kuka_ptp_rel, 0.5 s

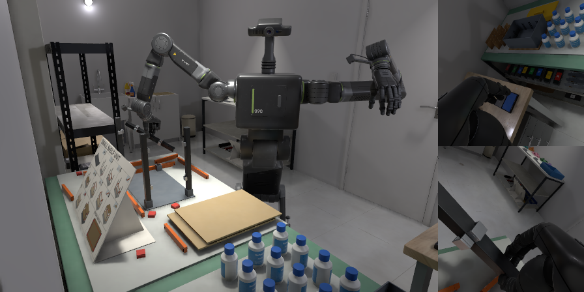R joints 6 132 -86 114 -72 58 -12, -101 -605 180, -16 -8 -98, -97 19 14, 15, tips 16 30 124, 23 61 125, 7 60 125, -10 41 57, -21 39 54. L joints 92 95 -51 131 95 -92 37, 297 370 407, 0 0 -100, -100 0 0, 96, tips 15 12 123, 21 -106 124, 4 -106 125, -13 -107 122, -28 -104 102. Torso joints 387. Base. Camera 1389 -108 598, -95 -8 -30, -8 100 0

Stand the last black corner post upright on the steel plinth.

R: PTP_REL {A1 -12.61, A2 -3.48, A3 21.85, A4 1.08, A5 8.89, A6 17.00, A7 33.91}
R: GRIP(0.2)
L: PTP_REL {A1 0.06, A2 0.13, A3 0.04, A4 0.09, A5 0.10, A6 0.01, A7 -0.02}
